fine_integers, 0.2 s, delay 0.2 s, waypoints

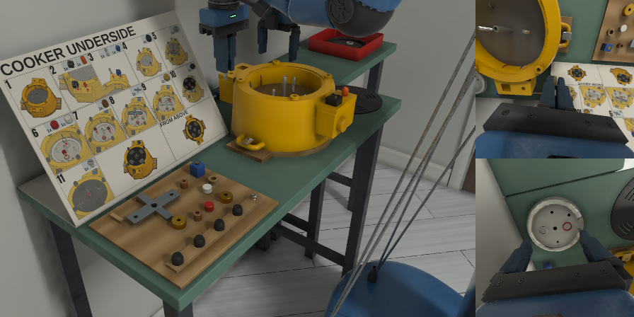R 549 -335 74, 0 0 -100, -98 21 0, 94. L 523 33 168, -1 0 -100, 32 95 0, 8. Base. Camera 88 840 520, 38 -75 -54, -89 -45 0
54896,-33488,7434,-19749,24428,15,9400,52270,3252,16813,-5036,-30942,-60,832,0,0,0

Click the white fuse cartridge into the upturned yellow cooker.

54951,-33509,7403,-19604,24513,-36,9400,55171,-4699,16702,-6668,-30650,-25,24,54,-90,-7
